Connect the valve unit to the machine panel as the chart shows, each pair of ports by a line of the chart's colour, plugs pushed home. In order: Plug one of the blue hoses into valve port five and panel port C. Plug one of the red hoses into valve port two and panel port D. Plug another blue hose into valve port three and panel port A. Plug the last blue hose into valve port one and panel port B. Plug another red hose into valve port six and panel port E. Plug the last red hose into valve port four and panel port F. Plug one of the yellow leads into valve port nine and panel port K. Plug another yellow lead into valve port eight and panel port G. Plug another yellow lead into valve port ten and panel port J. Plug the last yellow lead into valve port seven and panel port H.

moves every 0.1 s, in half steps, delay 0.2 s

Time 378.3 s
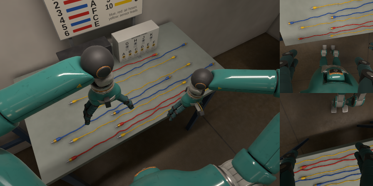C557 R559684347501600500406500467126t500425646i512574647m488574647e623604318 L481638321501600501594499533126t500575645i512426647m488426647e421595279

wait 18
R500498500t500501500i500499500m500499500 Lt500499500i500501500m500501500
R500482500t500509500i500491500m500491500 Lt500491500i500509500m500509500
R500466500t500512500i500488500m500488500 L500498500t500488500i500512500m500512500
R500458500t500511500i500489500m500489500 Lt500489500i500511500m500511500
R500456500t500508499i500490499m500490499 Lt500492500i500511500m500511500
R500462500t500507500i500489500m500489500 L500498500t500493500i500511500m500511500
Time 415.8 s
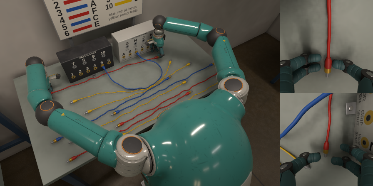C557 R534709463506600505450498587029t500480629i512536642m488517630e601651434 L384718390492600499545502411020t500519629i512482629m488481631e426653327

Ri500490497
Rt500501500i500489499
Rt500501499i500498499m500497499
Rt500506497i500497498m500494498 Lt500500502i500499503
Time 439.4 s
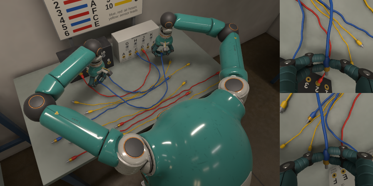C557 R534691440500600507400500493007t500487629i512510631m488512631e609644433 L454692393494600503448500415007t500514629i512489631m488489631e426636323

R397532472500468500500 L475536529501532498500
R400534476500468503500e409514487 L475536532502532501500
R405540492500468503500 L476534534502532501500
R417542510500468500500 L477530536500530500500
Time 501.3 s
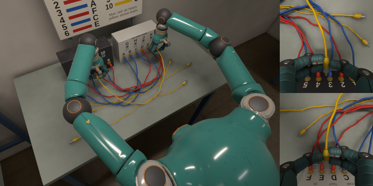C557 R531691449498600503418500442007t500487628i512511630m488511630e598648414 L451691401499600502412500453006t500512628i512489629m488488630e453643326

Rt500509496i500491495 B535483500
B522489500
hold
hold
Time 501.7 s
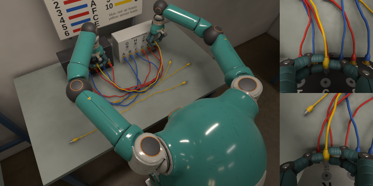C557 R529693470499600502418500442007t500487628i512511630m488511630e596648432 L449692421499600501412500453006t500512628i512489629m488488630e451643344

hold
hold
hold
hold
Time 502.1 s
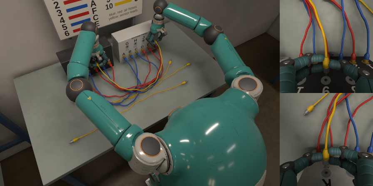C557 R529692469499600502419500442007t500486629i512511630m488510630e596648434 L449691420499600502412500453006t500512628i512489629m488488630e451643346

hold
R494496505505500503500 L497496505503500502500
R487496511508500506500 L493496510507500505500
R490498510 L493498510
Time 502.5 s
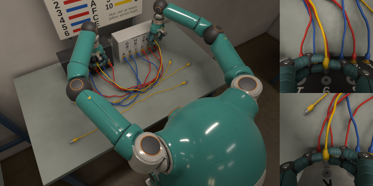C557 R529692469498600503418500442007t500486629i512511630m488510630e596648434 L449691421499600502412500453006t500512628i512489629m488488630e451643346

R494500508 L495500507
R495500507 L497500508
R497500505 L498500506502500501500
R497500505 L497500505
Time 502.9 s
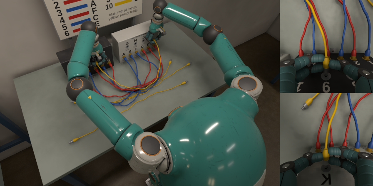C557 R527692472496600506419500442007t500486629i512511630m488510630e595648434 L448691423497600504412499453006t500512628i512489629m488488630e451643346

R495500507 L495500507
hold
Rt500511494m500491496
hold
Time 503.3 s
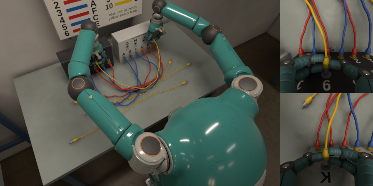C557 R526692472496600506419500442007t500486629i512511630m488510630e593648434 L447691424496600505412499453006t500512628i512489629m488488630e452643347

hold
R499500504500498500500t500515490i500487492m500487493 L496500502500502500500t500486490i500513493m500513493
R500500507500496500500t500518488i500485491m500485491 L495500504500504500500t500483488i500515492m500515492
R497500510t500519487i500484491m500484491 L491500509
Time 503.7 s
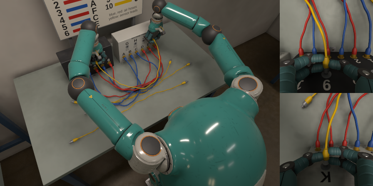C557 R526692472496600506419500442007t500486629i512511630m488510631e593648434 L447691424496600505412499453006t500512628i512489629m488488630e452643347

R492502514 L491500513i500515492
R490504517i500484490 L488502516t500483488m500516491
R489504519 L487502518i500516491
L488502516
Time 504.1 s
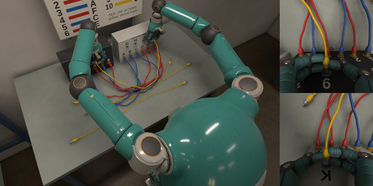C557 R526692473496600505420500440006t500487629i512511630m488510631e592647433 L446691425497600505411499454005t500511628i512489630m488488630e453643348

hold
R495504511
hold
Rt500514491i500487493m500487493 Lt500483488
R498504506t500505497i500495498m500495498 L495504504t500488492i500511494m500511494
R503504500t500499500i500501500m500501500 L500504497t500497498i500502498m500503498
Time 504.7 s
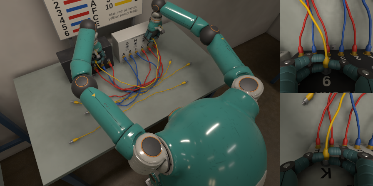C557 R525692474496600506420500440006t500487629i512511630m488510631e590647433 L446691426496600505411499454005t500511628i512489630m488489630e455643350

R501504498t500498500i500502500m500502500 Lt500505501i500496501m500496500
Rt500497500i500503500m500503500 L498502499498500499500t500506501i500495500m500496500
R501502498t500497500i500503500 Lt500506502i500496501m500496501
R501498498t500497500i500503500m500503500 L501498498t500505501i500495500m500495500
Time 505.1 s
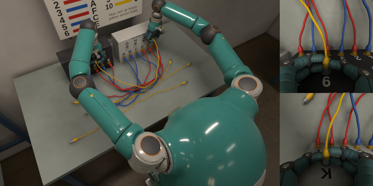C557 R525692474496600506420500441010t500485629i512512630m488512631e592647433 L446691425496600505411499454008t500513628i512487630m488487630e453643349

R505482493t500496500i500504500m500505499 L506482492m500496500
R510462485t500498500 L510464483i500498500m500498500
R520454468500502500500 L519454467500498500500
R528458454500508500500 L527456451500492500500
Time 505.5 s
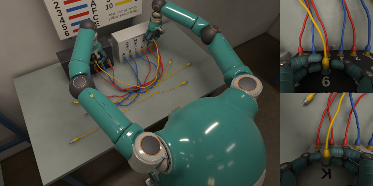C557 R526691474496600506420500441017t500482629i512516630m488515631e592647433 L446690425497600505411499454020t500519630i512482630m488482630e453643348

R532468452500518500500 L532466437500480500500e463480449
R532478452498530499500e547488504 L531478429500470497500e462484443
R534488453498534499500e545480502 L518488422500466497500
R534494453498534499500e547480499 L503496419498464499500
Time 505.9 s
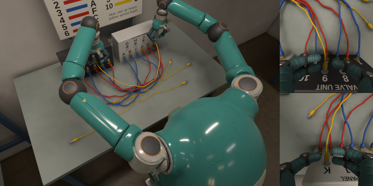C557 R531682465496600507416500446020t500481629i512518630m488518630e601644435 L452680414496600505415499448021t500520630i512481630m488481631e446638339

R535498454498536499500e546486498 L492502418497464498500
R537502455497536500500e543494498 L483504420498464496500
R537506455497534500500 L478510421500464497500
R537504455497534500500 L475508421498464499500
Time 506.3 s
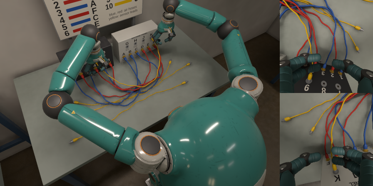C557 R539680454498600507404500471020t500481629i512518630m488518630e612640435 L454679397495600504431500427021t500520630i512481630m488481631e438636324

R538506456498536499500 L474510423498466499500
R538510456498536499500 L473510424498466499500
R537512458498534499500 L473510424500466497500
R539512459497534500500 L472510422501466498500
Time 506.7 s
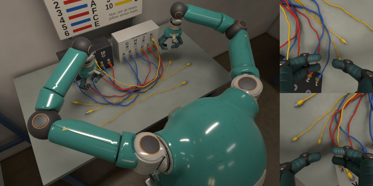C557 R548681444499600506400499497020t500481629i512518630m488518630e621640434 L448681379495600503454500411021t500520630i512481630m488481631e433636307

R539514459499536502500 L474512423500466500500
R539516459500536500500 L473514424498466499500
R536520459498534499500 L472518426498464499500
R536522459497534500500 L473522424498464499500
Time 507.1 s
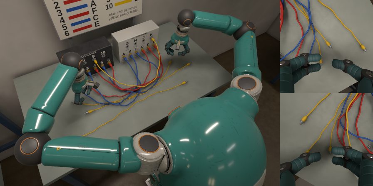C557 R556684435500600506403499524020t500481629i512518630m488518630e630640432 L442683362495600502479501402021t500520630i512481630m488481631e432635288

R535524461499536502500 L476526427500466500500
R535528461500536500500 L475530428500466500500
R534530463498534499500 L475534428501466498500
R531534466497534500500 L475538431501466498500
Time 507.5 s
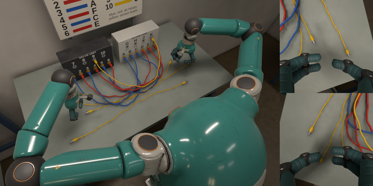C557 R565689426501600505413498549020t500481629i512518630m488518630e639640430 L436688346495600501505501400021t500520630i512481630m488481631e435631271

R530536468499536502500 L478536438500464500500
R531538470500536500500 L481534447500464500500
R526534474500534500500 L484528457500466500500
R518526478500532500500 L489520467500468500500e514498480
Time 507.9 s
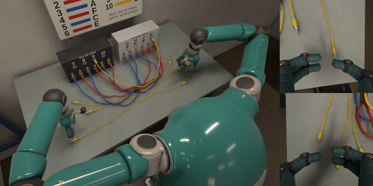C557 R572696418501600504429498570020t500481629i512518630m488518630e645641427 L431696331496600500532502405021t500520630i512481630m488481631e442627257

R511514488500520500500 L494512481500480500500
hold
hold
hold
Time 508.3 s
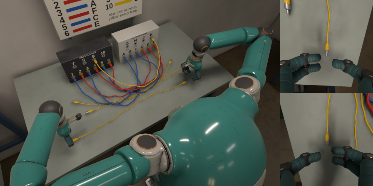C557 R576702413502600503446498584020t500481629i512518630m488518630e649642425 L429701323496600500552502415021t500520630i512481630m488481631e446625252

R491524499500504500500 L505522503
R483548496500506500500 L508546506500502500500
R482558494500506500500 L508556506
R483554496500508500500 L508554503500502500500
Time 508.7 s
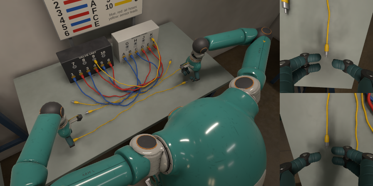C557 R575705413502600503448498585020t500481629i512518630m488518630e648643426 L429704324496600500552502414021t500520630i512481630m488481631e445626253

R491546496 L506546502
R494538498502504501500 L503536500500502500500
R498530499 L503528500
R500522500 L500522500
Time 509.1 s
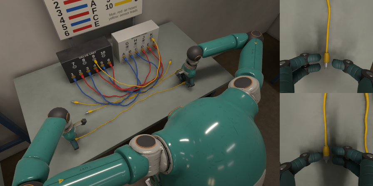C557 R572717412502600503452498588020t500481629i512518630m488518630e643651429 L431716324496600499550501414021t500520630i512481630m488481631e442628257

R500512500 L500512500
Ri500501501 Lt500500501
R500510500498500499500t500499502i500501502m500500501 Li500500501
Lm500501500
